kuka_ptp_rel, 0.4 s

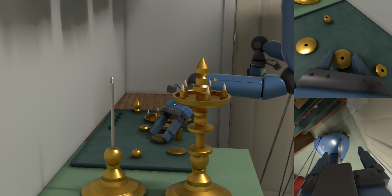R joints 0 -26 132 0 -106 0, 272 -215 843, 0 0 -100, 0 -100 0, 94. L joints 16 -12 104 -35 -63 -125, 421 435 811, 32 63 -71, 89 -46 0, 59. Torso joints 693. Base. Camera -180 1589 1230, 48 -85 -22, -87 -49 0

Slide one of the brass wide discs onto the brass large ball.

R: PTP_REL {A1 -0.14, A2 0.06, A3 -0.04, A4 -0.03, A5 -0.05, A6 0.13}
L: PTP_REL {A1 5.75, A2 2.33, A3 10.60, A4 4.14, A5 -9.24, A6 -9.63}
L: GRIP(48.1)
